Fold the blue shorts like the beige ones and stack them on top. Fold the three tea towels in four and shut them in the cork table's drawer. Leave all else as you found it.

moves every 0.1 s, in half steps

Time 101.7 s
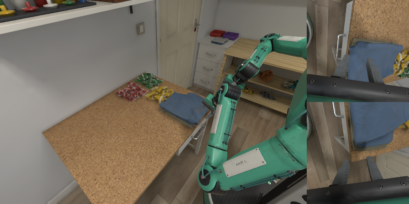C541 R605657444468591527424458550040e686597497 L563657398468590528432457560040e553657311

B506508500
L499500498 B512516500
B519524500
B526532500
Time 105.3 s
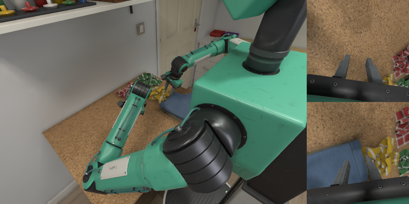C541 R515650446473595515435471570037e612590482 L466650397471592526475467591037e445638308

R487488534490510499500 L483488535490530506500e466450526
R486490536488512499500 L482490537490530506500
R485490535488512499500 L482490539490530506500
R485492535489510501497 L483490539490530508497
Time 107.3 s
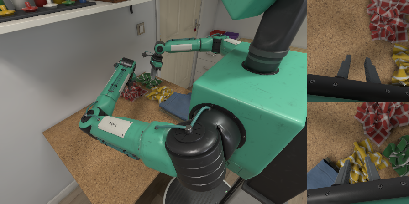C541 R491648486473596491468500595034e598590483 L449647448478594526577501563031e443607345

R460508541501512504500 L500508570502532499500
R458508543501512504500 L501510573502532499500
R457510545501512504500e450504493 L501512575500530500500
R455510544499512504500 L503512575500530500500
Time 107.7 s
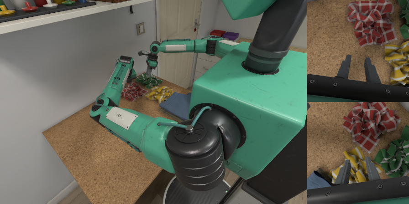C541 R480650497469595493478500598034e590592481 L448650466486594531591500541031e451604356

R455510544499512504500 L504512578502532499500
R458512541501510504500 L503512573502530499500
R473506524 L503508542502518501500
R490500506501502502500 L503500511
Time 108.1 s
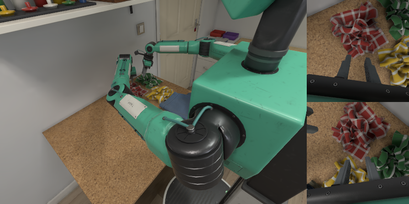C541 R472653506467594494484500599034e580593479 L449653481493594533598500522031e464599370

hold
hold
L502498494500500500500
hold
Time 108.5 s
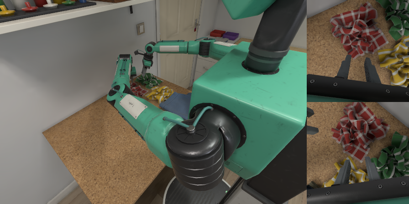C541 R472653506466594495485500599034e580593479 L448653481492594534598500522031e464599369

R502502499 L501502496
R501510496e490512497 L501510496e506506508
R501524496e490526499 L501524496e506522508
R501538496e490542497 L499538496e507538506
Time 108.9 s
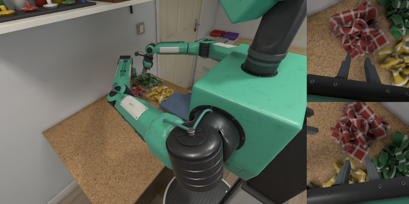C541 R472656506466594495485500599034e580596480 L449656481492594533598500522031e464601370

R501548498e491550496 L501548496e511544507
R501550498e489550495 L501550496e513544507
R501542498e490546497 L501544496e511540507
R501536496e490544497 L502538494e507540506
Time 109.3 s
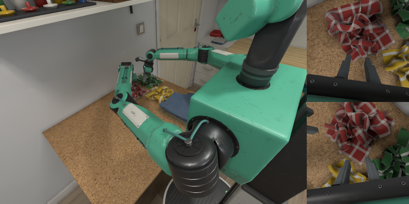C541 R472667506466594495485500599034e580606479 L448667481492594533598500522031e464611370

R501536496e490542497 L501534496e507538506
R501540496e490544497 L501538496e509540506
R501538498e490546497 L501538496e509540506
R501538498e490544497 L501538496e509540506
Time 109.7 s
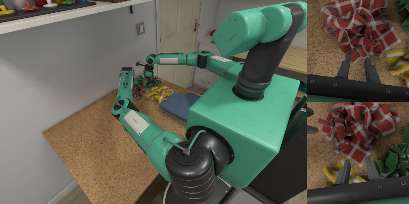C541 R472675506466594495485500599034e580615479 L449675481492594533598500522031e464620370

R501540498e490544497 L501540496e509540506
R501540496e490546497 L501540496e509540506
R501532496e492542498 L501532496e507538506
R501518498e492532498 L501518496e505528505
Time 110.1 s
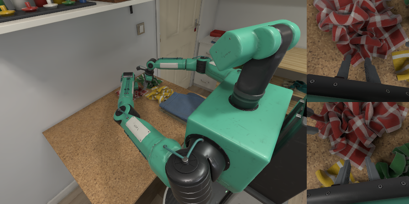C541 R472685506466594495485500599034e580624479 L449685481492594533598500522031e464629370

R501504498
hold
hold
R501500496
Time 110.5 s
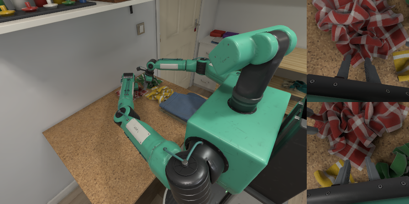C541 R472685506466594495485500599034e580625479 L449685481492594533598500522031e464630370

hold
R501502496500500500497 L499504496
R499512496 L499514498
R499522496 L496524499500498500497
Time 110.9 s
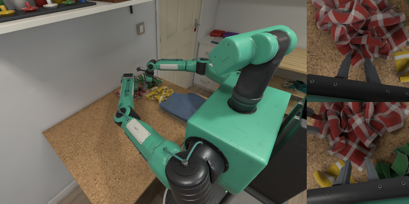C541 R472687506466594495485500599031e580626479 L448687481492594533598500522031e464631370

R499524498501502498500 L498524499500498500506
R499520498 L499520498
R499516496500500500500 L499516496
R499512496 L499514496
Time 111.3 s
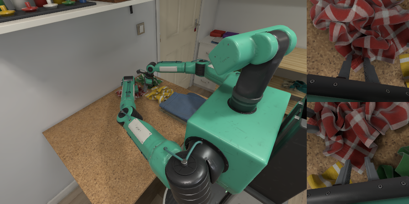C541 R472692506466594495486500599031e579628478 L448692481492594533597500523027e467633371

R501510496 L501512496
R501508498 L503510497
R501506498 L501510496
R499504498500500500497 L501512496
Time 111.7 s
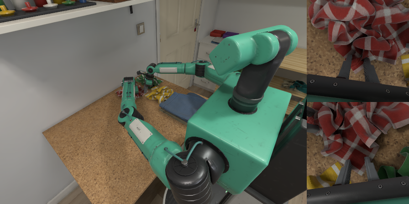C541 R472694505466594495485500599031e579629478 L448693481492594533597501523027e468633371

hold
hold
hold
hold
R501504498 L502492494
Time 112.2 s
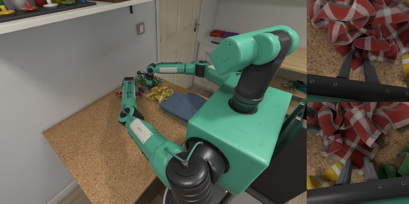C541 R472694505466594495485500599028e578630478 L448693481491594533597501523027e468633372

R501506498 L503474490501500498497
L503468488501500498496
R501506498500500500497 L502472484
L503486480500500500503
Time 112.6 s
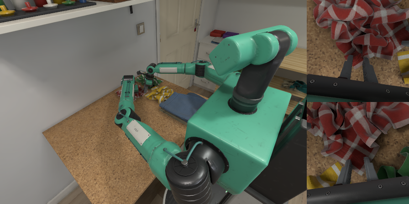C541 R472694505466594495485500599028e579630478 L448689480492594533597500523023e464633369

R501506498500500500496 L505498474
L507504475
R501506496501500498496 L504506478
L502510486
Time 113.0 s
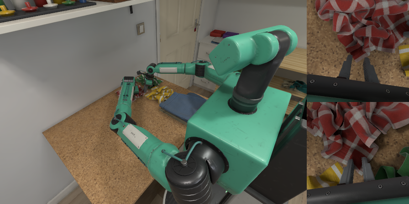C541 R472694506466594495485500599019e578630478 L449689475492594533597500523026e459636364

R501506496500500500496 L500516494
L502518499
R501506498500500500494 L502516501
L499508504
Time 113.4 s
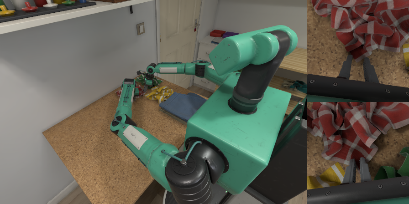C541 R472694506466594495485500599010e579630478 L449693475492594533597500523026e459638364

R501506498501500498497 L497502510
L495498517
R501506496500500500495 L495498519
L498498516
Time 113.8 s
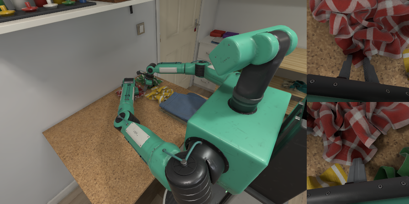C541 R472694506466594495485500599000e578630478 L448693478492594533597500523026e464636368

L499500510
L497500503
L498502499
L501504498
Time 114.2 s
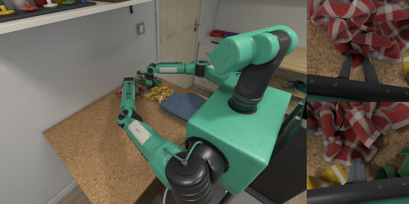C541 R472694506466594495485500599000e578630478 L448694480492594533597500523026e466634370

L501508498
hold
hold
L501508498501498498492
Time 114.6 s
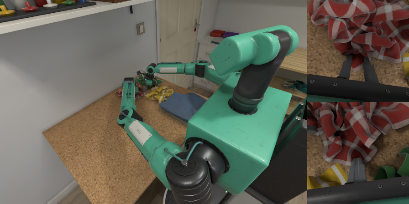C541 R472694506466594495485500599000e578630478 L448694480492594533597501523026e467634370

hold
hold
hold
L501508496500500500495
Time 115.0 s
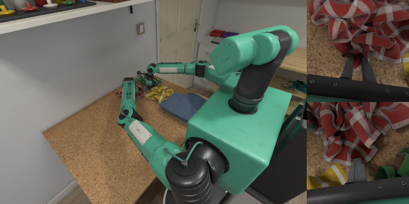C541 R472694506466594495485500599000e578630478 L448694480492594533597500524015e467634371

hold
L501506496501500498493
L501506496501500498493
L499506496500500500495
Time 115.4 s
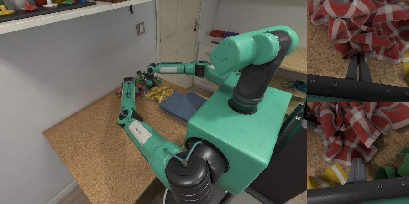C541 R472694506466594495485500599000e578630478 L448694480492594533597500523002e467635370

hold
hold
hold
R508490494 L501490488
R515474491 L501474480e472494482
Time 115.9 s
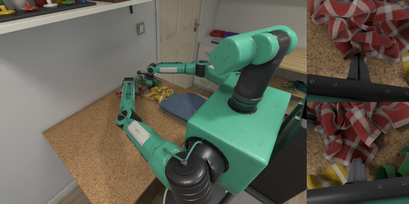C541 R472693505466594495485500599000e579629478 L448693480492594533597500524002e465635369

R515460490 L504460476
R516456488 L504454476
R516458488 L504458476
R515462491e511480507 L503462480
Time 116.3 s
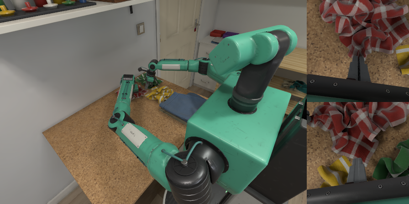C541 R476684503466594495485500599000e584626480 L449684475492594533597500524002e458633364

R508476494 L504476486
hold
R501498496
hold
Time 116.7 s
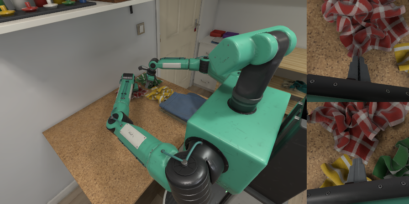C541 R476682503466594495485500599000e585624481 L449682474492594533597500523002e456633363

hold
hold
L499498496
R499496496
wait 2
